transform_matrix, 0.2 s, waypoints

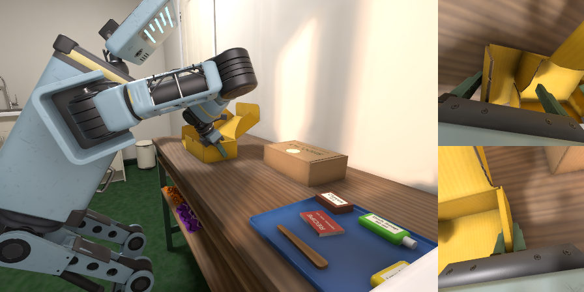R 495 -69 28, 55 1 -84, 2 -100 0, 9. L 492 181 47, 1 -20 -98, 1 -98 20, 110. Base. Camera 111 -840 297, 41 87 -26, 90 -44 -3
right matrix: 0.838 0.016 0.546 0.495 0.013 -1.000 0.008 -0.069 0.546 0.000 -0.838 0.028; gripper: 0.009
left matrix: 1.000 0.011 0.010 0.492 0.013 -0.980 -0.201 0.181 0.008 0.201 -0.980 0.047; gripper: 0.110
base: 0.000 0.000 0.000

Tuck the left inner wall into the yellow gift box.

right matrix: 0.825 0.019 0.565 0.498 0.017 -1.000 0.008 -0.071 0.565 0.003 -0.825 0.021; gripper: 0.008
left matrix: 1.000 0.012 0.010 0.493 0.014 -0.950 -0.313 0.172 0.005 0.313 -0.950 0.066
